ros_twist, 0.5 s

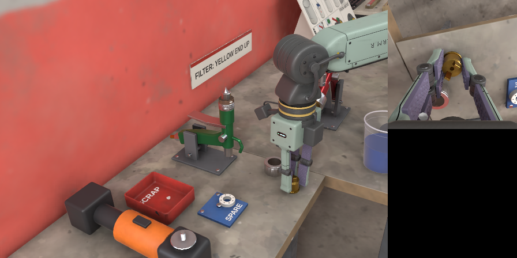R 640 82 26, 0 0 -100, -11 99 0, 25. Camera 263 567 498, 71 -49 -50, -60 -79 -8

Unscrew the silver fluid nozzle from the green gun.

twist: {linear: {x: 0.000, y: 0.000, z: 0.000}, angular: {x: 0.00, y: 0.00, z: 0.00}}
gripper: {position: 0.042}
